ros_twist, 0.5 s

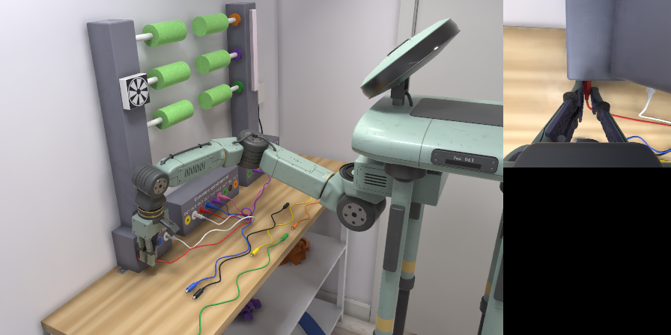R 693 357 59, 20 -4 -98, 2 -100 5, 11. Base. Camera -65 1091 753, 46 -79 -40, -87 -49 -3

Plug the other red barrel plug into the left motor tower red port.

twist: {linear: {x: 0.006, y: 0.001, z: 0.001}, angular: {x: 0.00, y: -0.01, z: 0.01}}
gripper: {position: 0.000}
cmd_vel: {linear: {x: 0.000, y: 0.000}, angular: {z: 0.000}}
